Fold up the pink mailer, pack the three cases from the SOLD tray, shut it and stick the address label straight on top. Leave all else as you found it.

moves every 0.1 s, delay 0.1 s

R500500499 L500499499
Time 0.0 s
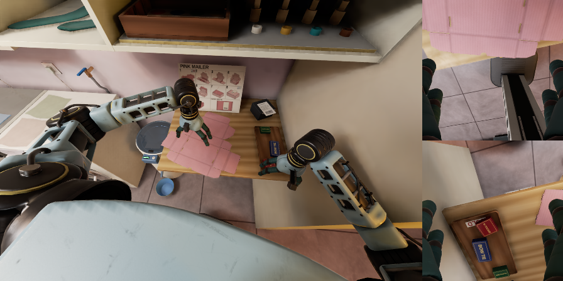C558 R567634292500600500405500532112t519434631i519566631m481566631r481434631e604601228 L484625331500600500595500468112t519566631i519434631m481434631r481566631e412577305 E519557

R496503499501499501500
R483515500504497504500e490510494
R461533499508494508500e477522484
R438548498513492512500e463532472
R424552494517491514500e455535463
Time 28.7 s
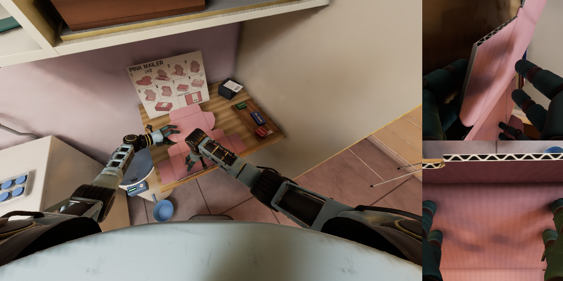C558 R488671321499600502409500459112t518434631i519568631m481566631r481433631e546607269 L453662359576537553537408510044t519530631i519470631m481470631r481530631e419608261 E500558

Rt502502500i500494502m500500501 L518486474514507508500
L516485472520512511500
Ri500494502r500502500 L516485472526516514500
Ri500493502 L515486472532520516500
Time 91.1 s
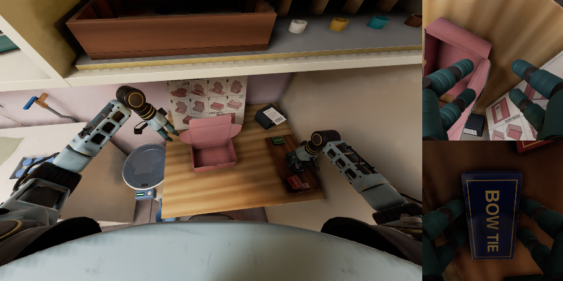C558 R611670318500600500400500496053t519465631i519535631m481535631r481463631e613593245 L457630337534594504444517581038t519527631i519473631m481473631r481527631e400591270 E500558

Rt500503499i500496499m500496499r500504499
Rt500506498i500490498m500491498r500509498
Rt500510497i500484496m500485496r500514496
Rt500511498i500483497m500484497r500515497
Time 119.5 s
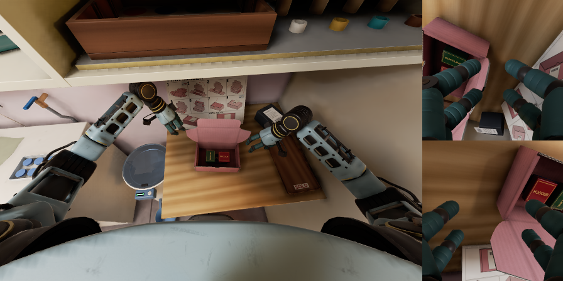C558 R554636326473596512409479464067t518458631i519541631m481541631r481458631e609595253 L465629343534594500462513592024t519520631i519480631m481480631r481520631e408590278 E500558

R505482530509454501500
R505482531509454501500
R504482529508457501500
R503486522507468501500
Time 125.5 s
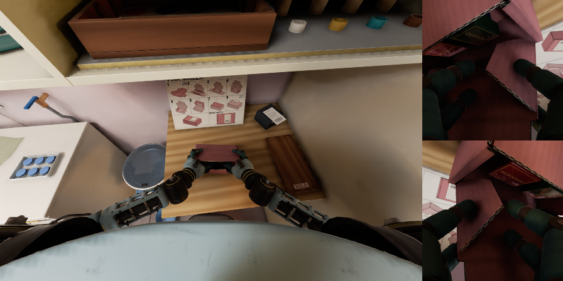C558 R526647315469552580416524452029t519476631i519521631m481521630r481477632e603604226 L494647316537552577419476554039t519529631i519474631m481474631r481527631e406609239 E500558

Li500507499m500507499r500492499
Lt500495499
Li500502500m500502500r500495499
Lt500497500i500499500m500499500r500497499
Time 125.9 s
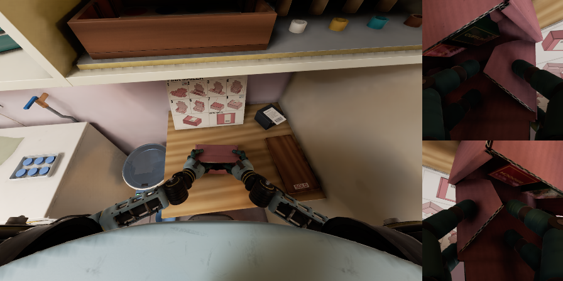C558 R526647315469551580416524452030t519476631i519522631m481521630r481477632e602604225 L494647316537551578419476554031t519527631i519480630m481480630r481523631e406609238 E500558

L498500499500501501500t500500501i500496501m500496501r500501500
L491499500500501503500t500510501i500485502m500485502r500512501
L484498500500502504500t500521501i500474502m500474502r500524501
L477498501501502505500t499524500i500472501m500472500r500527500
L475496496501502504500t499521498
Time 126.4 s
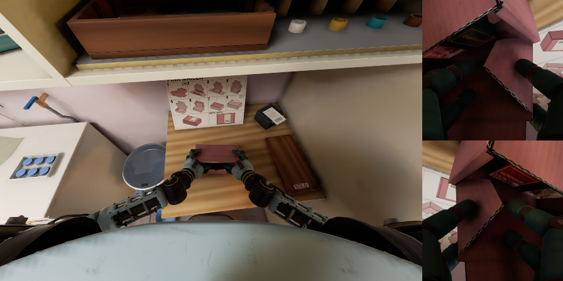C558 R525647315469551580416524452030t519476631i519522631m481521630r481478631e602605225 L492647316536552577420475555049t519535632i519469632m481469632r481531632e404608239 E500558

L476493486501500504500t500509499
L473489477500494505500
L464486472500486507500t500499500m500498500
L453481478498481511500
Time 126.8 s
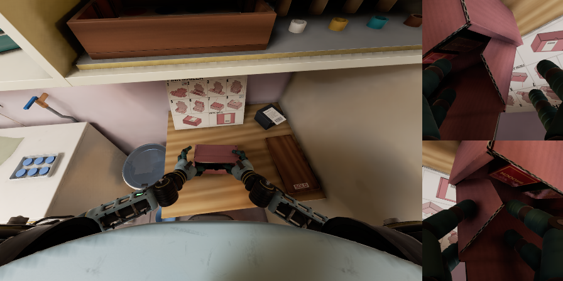C558 R525647314469551580416524452030t519476631i519522631m481521630r481478631e602604225 L485645313534553577422471555087t519553631i519449632m481449631r481551631e398603236 E500558

L445475490495478515500t500499500
L453465511489485521500
L475452532481499525500
L503443546474515529500
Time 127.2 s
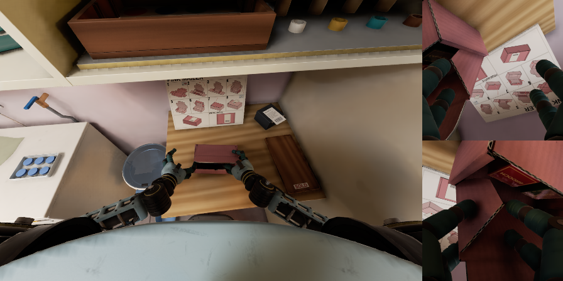C558 R525647315469551580416524452029t519476631i519522631m481521630r481478631e602605225 L470639309511560580417462541087t519552631i519449631m481448631r481551631e394599233 E500558

L529438550470527530500
L552445540472535529500
L571459523478538527500
L584475508484539524500
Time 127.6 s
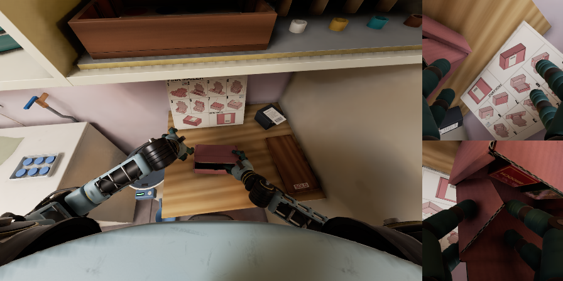C558 R525647314469551580416524452029t519476631i519522631m481521630r481478631e602605225 L471625321502578562435454560087t519552631i519449631m481448631r481551631e407604259 E500558

L591486498488538522500
L585497490490534519500
L570509482490528515500
L549522475491520510500
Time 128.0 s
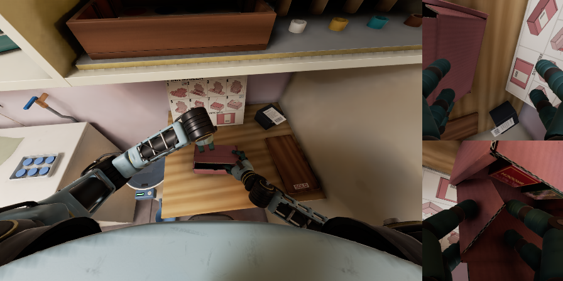C558 R525647314469551580416524452029t519477631i519522631m481521630r481479631e602605225 L499617324501590544483457589087t519552631i519449631m481448631r481551631e431600281 E500558

L527531470491512505500
L511531472492506501500
L502522480
hold
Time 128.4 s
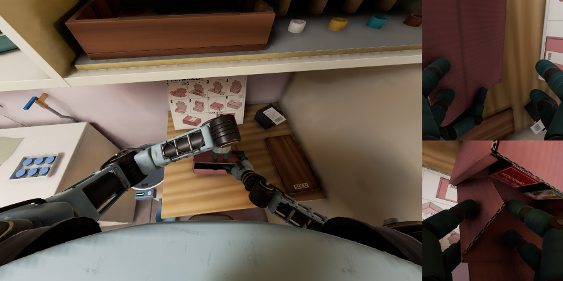C558 R525647314469551580416524451028t519477631i519522631m481521630r481479631e602604225 L510624317500593536502464593087t519552631i519449631m481448631r481551631e440599282 E500558

hold
Rt499496500i500506500m500507501r500494500
Rt499495500m500508501 Li500498499m500497499
Rt499495500i500505500m500508501r500494500 Lm500496499
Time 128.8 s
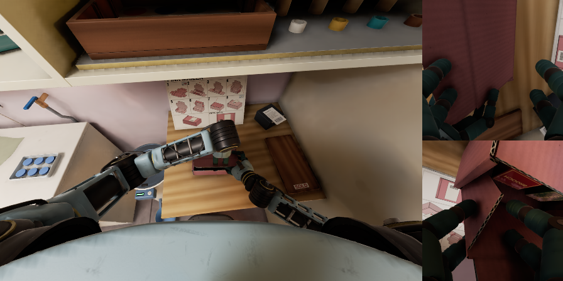C558 R525648314469551580416524451029t519477631i519522631m481521631r481479631e602604224 L511627314501595532503468595086t519552631i519450632m481451631r481551631e440601281 E500558

Rm500506500 Lm500495499
Lm500494499
Li500498499
R501499499t500492500i500508500m500509499r500492500 Lm500493499
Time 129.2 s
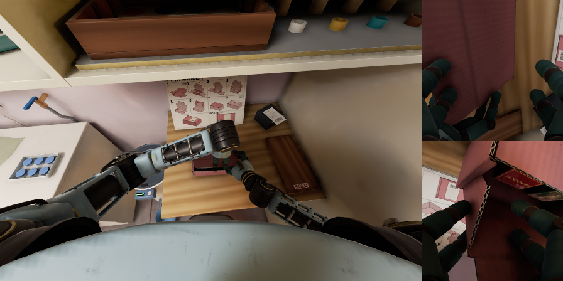C558 R525647314468551580416524451040t518471631i519527631m481530631r481473631e602604224 L511628314501595532503468595086t519552631i519449631m481451631r481551631e440601281 E500558

R507498500499496498500t500490500i500509500m500511499r500491500 Li500498500
R514497501499493497500m500511499 Li500498500m500492499
R520497501499492496500t500498500
R523497499500494496500
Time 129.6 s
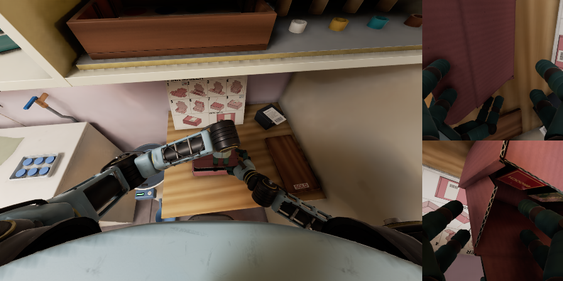C558 R527647314466552579419526448057t518462631i519535631m481540630r481465631e604603225 L511628314501595532503468595087t519552631i519449631m481451631r481551631e440601281 E500558

R521494491500497496500t500502500m500501500 Li500498500m500491499
R520490482500501495500m500498500 Li500499500
R525487474500509493500m500497501e510484476 Li500501500
R534485474499519492500m500495501
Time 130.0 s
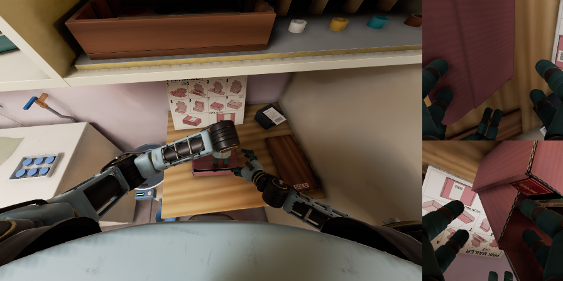C558 R533646312465553577421529445056t518463631i519536631m481542630r481464631e611596226 L511628313501595532503468595088t519552631i519447631m481447631r481551631e440601280 E500558

R546487485493529494500m500495501
R552491503486537498500 Lm500498500
R543496526475538508500m500498500 L498502498500499500500m500499500
R528501545466537518500 L498504498499499500500
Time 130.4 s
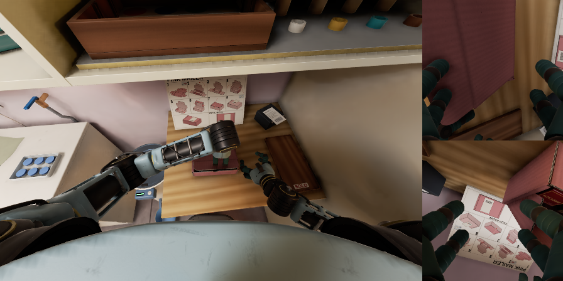C558 R548642309491561579410530467056t518463631i519536631m481537631r481464631e612593219 L511628314501595533503467594087t519552631i519448630m481445631r481551631e440601281 E500558

R511504556462536527500 L498505497498499500500m500499500
R499505559462536531500 L498506496m500501500
R490506556466539532500 L497506495498499500500
R483508552470543531500 L497506495
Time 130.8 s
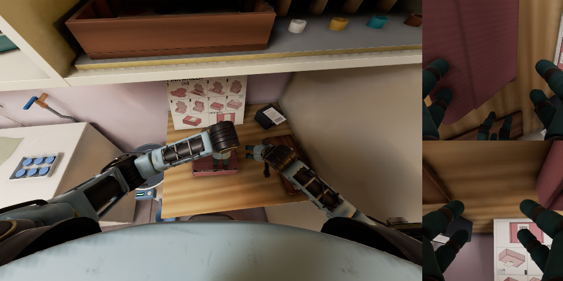C558 R554645324499585553400498501056t518463631i519536631m481536631r481464631e603604232 L511629313500595531502469595087t519552631i519448630m481447631r481551631e440601280 E500558

R477511547474547528500 L497506495498499500500m500499500
R474513544477550526500 L497506495m500499500
R472516541479552524500 L497506495498499500500
R469518539480552522500 L498506495e500504494
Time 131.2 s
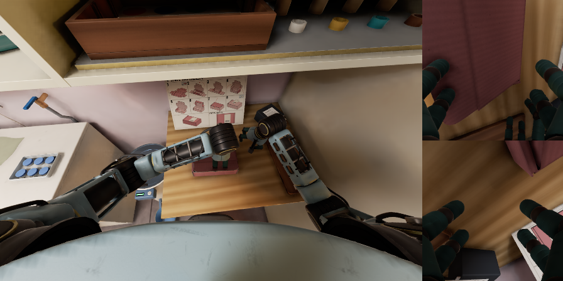C558 R549648337492595531413478545056t518463631i519536631m481536631r481464631e584612252 L510631312500596529501471596087t519552631i519448630m481448631r481551631e439602279 E500558

R462519534481547520500 L498506495498499500500
R454520526482540518500 L498506495
R448519517485530515500 L498506495498499500500m500498499
R445519510488522513500 L498506495
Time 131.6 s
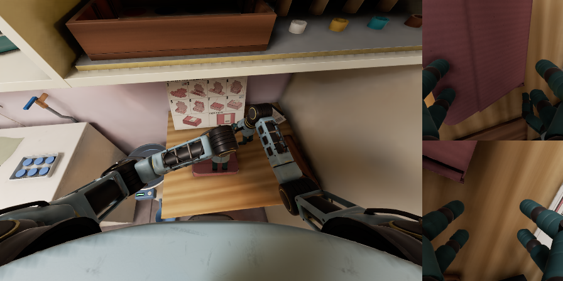C558 R537655349480597515458478588056t518463631i519536631m481536631r481464631e567611265 L510633310500596527500473596087t519552631i519448630m481449631r481551631e440603277 E500558

R445518505491517511500 L498506495498499500500
R445517503492514510500 L498506495
R446517502492513510500 L498506495498499500500
R450516502493512510500 L498505495
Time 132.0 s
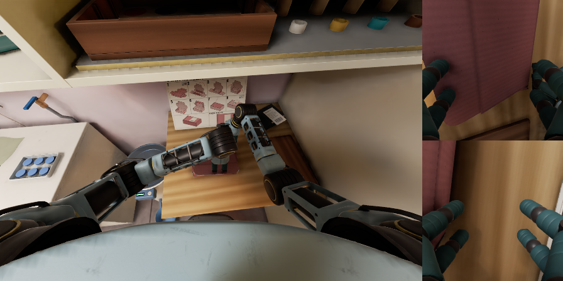C558 R520660352471595509477484596056t518463631i519536631m481536631r481464631e556607272 L510635309499597525499475597087t519552631i519448630m481449631r481551631e439604276 E500558

R464512501495509507500
R480507500 Lm500497500
L500501498
Lm500497500
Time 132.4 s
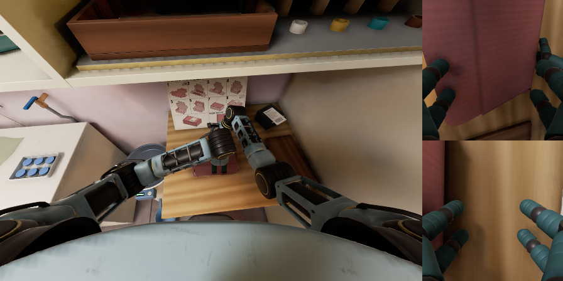C558 R509664352464593506487489598056t518463631i519536631m481536631r481464631e549603275 L509636308499597524498476597087t519552631i519448630m481449631r481551631e439605275 E500558

Lm500497500
hold
hold
hold
R501499499
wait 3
R499499497500499500500 L501516494496498500500
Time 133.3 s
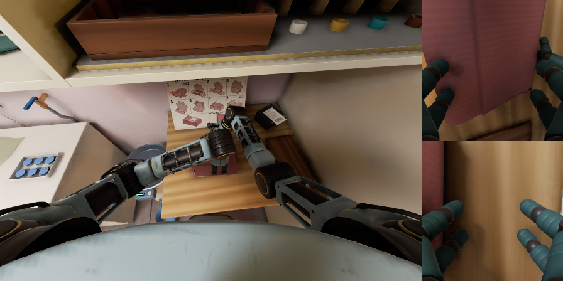C558 R508664352464593506488489599056t518463631i519536631m481536631r481464631e548603275 L509637308499597524498476597087t519552631i519448630m481448631r481551631e439605276 E500558

R498499495500498500500 L501533490492496500500
R497499493500497500500 L502546488491496500500
R496499492500497500500 L501550489
R497499493500497500500 L500548494506499500500m500499499
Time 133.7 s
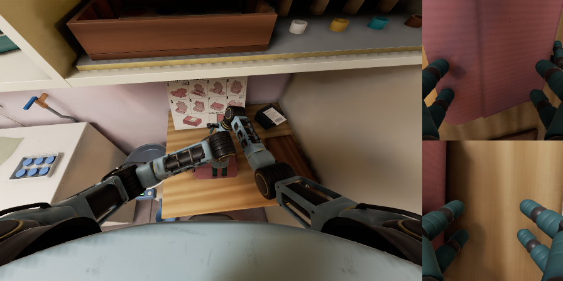C558 R508664352464593506486489598056t518463631i519536631m481536631r481464631e548603275 L510642307499598520496480598087t519552631i519448630m481448631r481551631e439606273 E500558

L499543498517499501500
L499530500519500501500
Lm500502500
Rr500499500 L500509500i500500501
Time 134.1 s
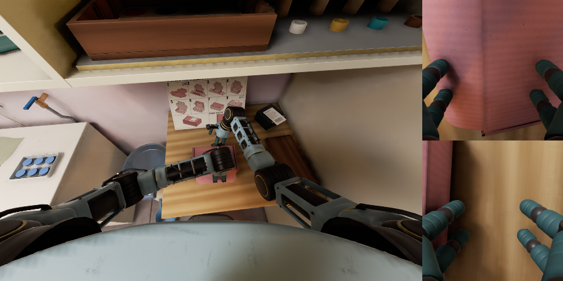C558 R507664350464593505483489598056t518464631i519536631m481536631r481465631e548604275 L510657305498596527494473596087t519552631i519449630m481447630r481551631e438609270 E500558

R500501499t501500500 Lm500501501
Rr500498500
hold
Lm500501501
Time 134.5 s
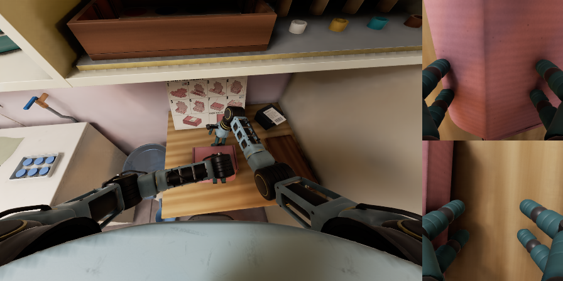C558 R507664351464593504483489598055t519464631i519536631m481536631r481465631e548603275 L510659306497595532495468595087t519552631i519449631m481448631r481551631e437609269 E500558

L499501499t500505500i500494501m500495501r500505500
L499501498500500500500t500514500i500483500m500485500r500515500
Rr500498499 L499501496499500500500i500482499m500482499r500514500
Rt499500500 L500500495498500499500t500509500i500484497m500485498
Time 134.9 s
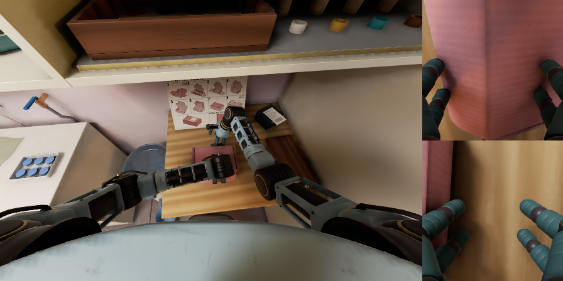C558 R507664351464593504483489598055t519464631i519536631m481536631r481465631e548603275 L510659305498595532495468595106t519560631i519439632m481439631r481559631e437609269 E500558

L500499494497500499500i500491497m500491498
Rr500497500 L500499493497500499500i500496499
L500499493496500500500i500503501m500500501
L500499493496501500500i500507502m500503501
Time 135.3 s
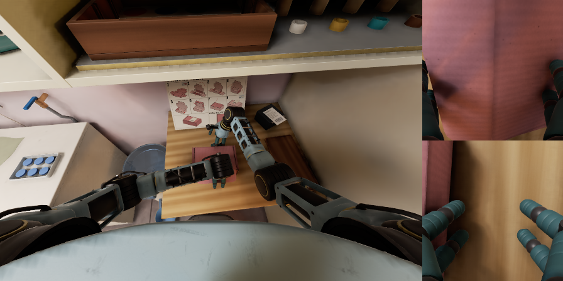C558 R507664350464593504483489598055t518464631i519536631m481536631r481464631e548604274 L510659304498596529494471596112t519566631i519426629m481426629r481566631e437609268 E500558

L501499494496501500500i500507502m500506502
L500500499m500506502
L500500505
Rr500500501 L499498510501500500500r500498501
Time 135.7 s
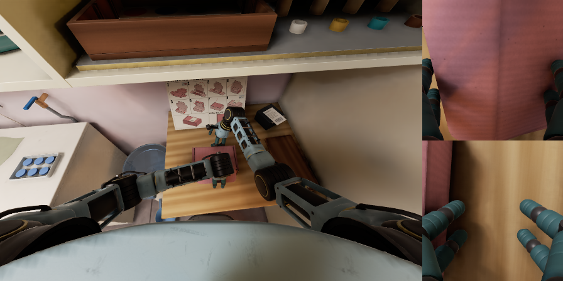C558 R507664350464593505483489598055t518464631i519536631m481536631r481463631e548604274 L510659303499597526495474597112t519567630i519433631m481432631r481568630e437609268 E500558

Rr500500501 L499495513503500500500r500498501
Rr500499500 L499492516504500500500t499498501m500503500r500498501
Rr500499500 L499488518504499500500i500503501
Rr500498499 L499486519504499500500i500505502m500507502
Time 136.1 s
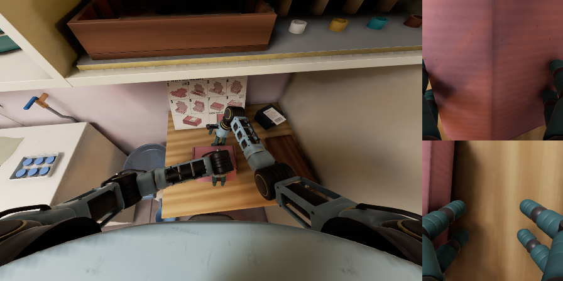C558 R507664351464593505483488598054t518465631i519536631m481536631r481465632e548603275 L510658306499596528496472596112t518566631i519429629m481429629r481566631e437609270 E500558

Rt501498500 L499484519504499500500i500507503m500508503
L499483518t501501500i500509504m500509504r500501500
L499482518503500500500i500509504m500510504
Rt500497500r500495500 L499484518503500500500i500509504e503496507
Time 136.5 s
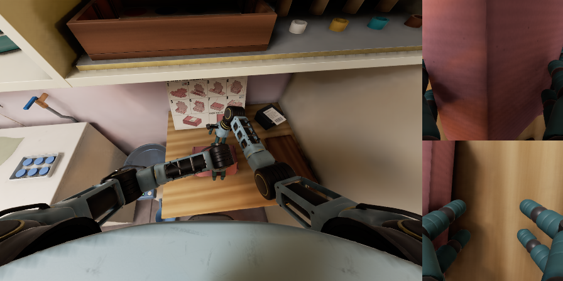C558 R507663351464593505483489598054t519465631i519536631m481536631r481466631e548603275 L509653311498595531495469595112t518565632i519431630m481431630r481566631e437607272 E500558

L499487518504500500500i500508503m500508503
Rr500495500 L499492515
Rr500495500
L499498505
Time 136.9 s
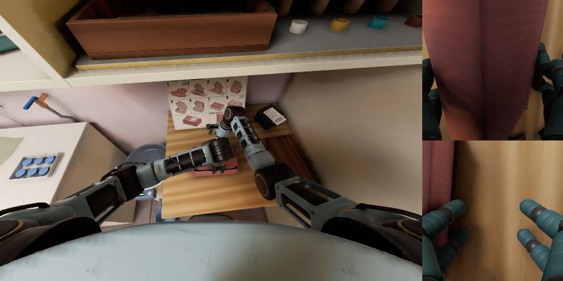C558 R507663351464593504483489598055t519464631i519536631m481536631r481465631e548603275 L509650315499594533495467594112t519566632i519436632m481436632r481566631e438606274 E500558

Rt500498500 Li500503501m500503501
Lm500502501
Li500502501
Li500501500m500501500
Lt500502499i500499499m500499499r500501499
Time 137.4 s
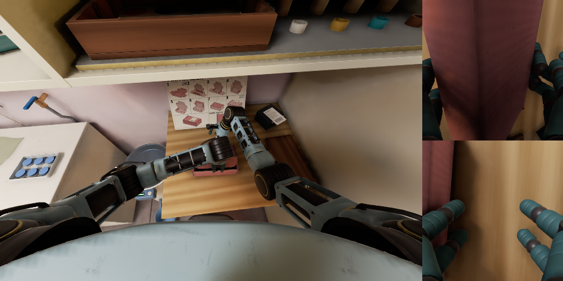C558 R507663351464593504483489598056t519464631i519536631m481536631r481463631e548603275 L509649317499594534495466594112t519566632i519436632m481436632r481566631e438606274 E500558

Lt500498499r500498500
Lt500488503r500492503
Rr500498499 Lt500486503i500500499m500501499r500490503
Lt500485502i500500498m500501499r500491502
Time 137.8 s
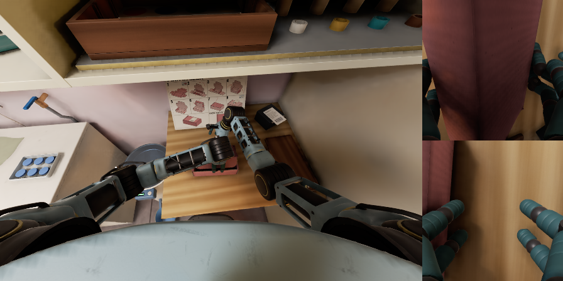C558 R507663351464593504483489598056t519463631i519536631m481536631r481463631e548603275 L509649317499594534495466594112t519563632i519434631m481434631r481565631e438606274 E500558

Rt500499500 Lt500489500r500494501
Rr500498500 Lt500490500i500503500m500505501r500495501
Rr500498500 Lt500489499i500509503m500510503r500495501
Lt500490498i500512504m500514504r500495500
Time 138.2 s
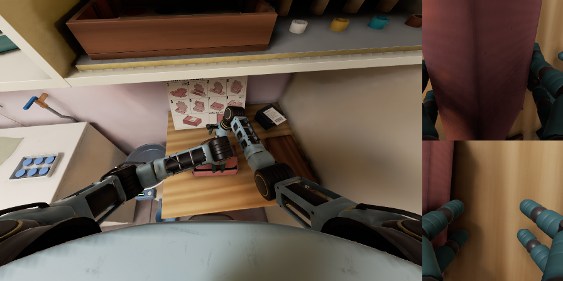C558 R507663351464593504483489598056t519463631i519536631m481536631r481463631e548604275 L509649317498594534495466594096t519545634i519434629m481434629r481555634e438606274 E500558

hold
Rt499500500
hold
Rr500499501
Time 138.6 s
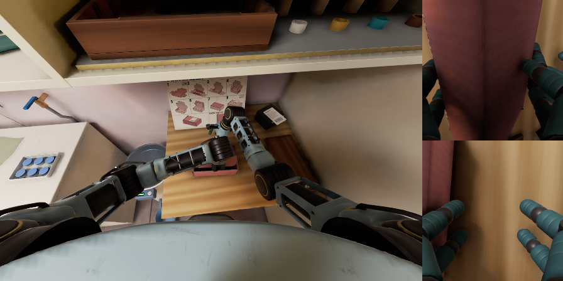C558 R507663351464593504483489598056t519463631i519536631m481536631r481463631e548603275 L509649317498594534495466594078t519537632i519442632m481443632r481551634e438606274 E500558

hold
Rt501500500
hold
L499502501497500500500
L499503503493500500500
L500505504490500500500
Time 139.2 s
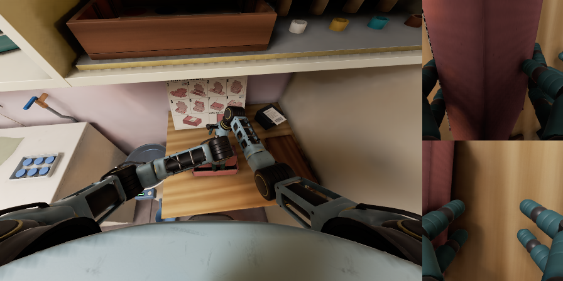C558 R507663351464593504483489598055t519464631i519536631m481536631r481463632e548604275 L509649317498594533495467594078t519537632i519443632m481444632r481551634e438606274 E500558

L500506504488500500500t500496500i500493499m500493499r500495500
Rr500500499 L500507503487500499500t500492499i500491498m500491498
L499508502486500499500t499488498i500489497m500490497r500495500
L499510501486500499500t499485498i500492497m500492497r500495500
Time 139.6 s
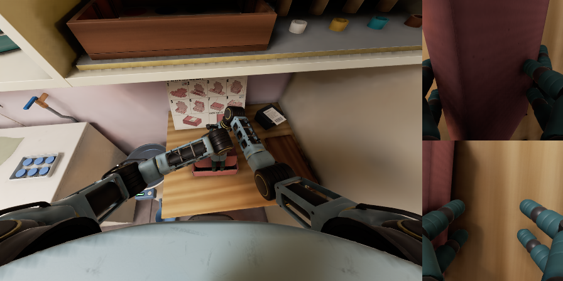C558 R507663351464593505483489598055t519464631i519536631m481536631r481464631e548604275 L509651318498598522495478598085t519536631i519436631m481436630r481547634e440605276 E500558

L500510500486500499500t499486498i500498499m500498499r500495500
Lt500491499i500505501m500506502r500496499
L500504498493499499500
hold
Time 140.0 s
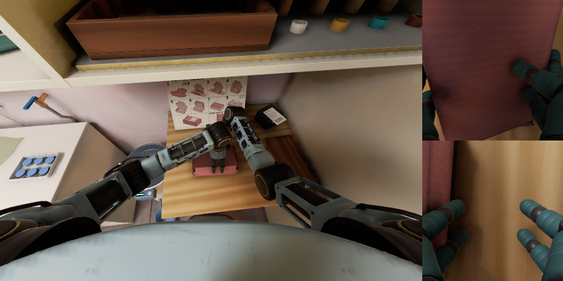C558 R507664350464593504483489598055t519464631i519536631m481536631r481464631e548604274 L509653318499600509495491599081t518528630i519430628m481430628r481542634e442604277 E500558

Lt501508502r500496499
L500502498499500499500t501514502r500495499
Lt502518502
Lt501518501r500495499
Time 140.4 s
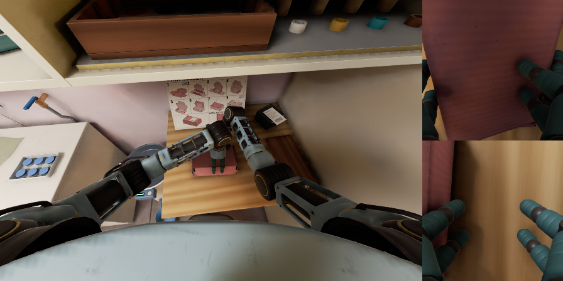C558 R507663351464593504483489598055t519464631i519536631m481536631r481465631e548604275 L509653318499600507495493600088t519537632i519432629m481432629r481539632e443604277 E500558

Rr500498501 L500500500t500506500r500495499
L500496500502500500500t499493500r500494499
Rt499499500 L500491500504500500500
L500486500506500501500t499489499r500497499
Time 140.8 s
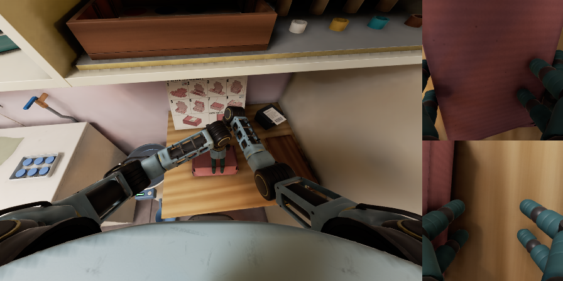C558 R507663351464593504483489598055t519464631i519536631m481536631r481463631e548604275 L509653318500600508495492600095t519543632i519432629m481432629r481535631e442604277 E500558

L500483500506500501500
L500483500507500501500t500496499r500501500
Rt500499500 L500482501507500500500
L500483501509500500500
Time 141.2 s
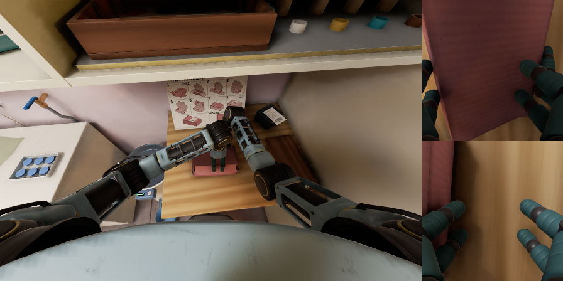C558 R507663351464593504483489598055t518464631i519536631m481536631r481463632e548604275 L509649318499599513495487599086t518535631i519433629m481432629r481533631e441603277 E500558

Rr500500499 L499482502510500500500
Rt501499500 L500482502512500501500
L500483503513500501500
L499488506514500501500
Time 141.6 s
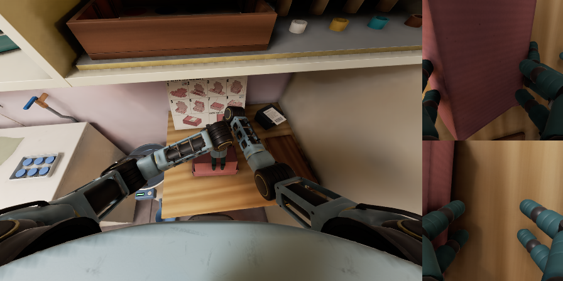C558 R507663351464593504483489598055t518464631i519536631m481536631r481464631e548604275 L509644318499598522495478598086t519535631i519433629m481432629r481534631e440603278 E500558

L499494508514500501500
L499498508511500501500
Rr500498500
L500500503504500500500
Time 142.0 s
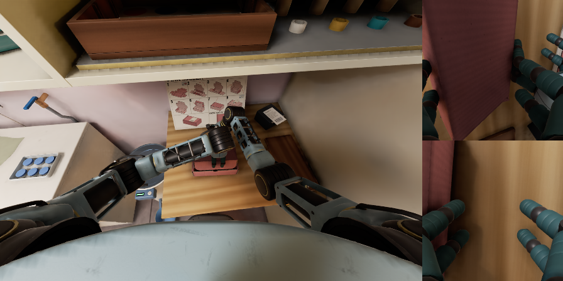C558 R507663351464593504483489598055t519464631i519536631m481536631r481465631e548603275 L509641320498594534496466594087t519535631i519431628m481431628r481534631e438603278 E500558

hold
hold
Rr500497500 L499503503
L499506504
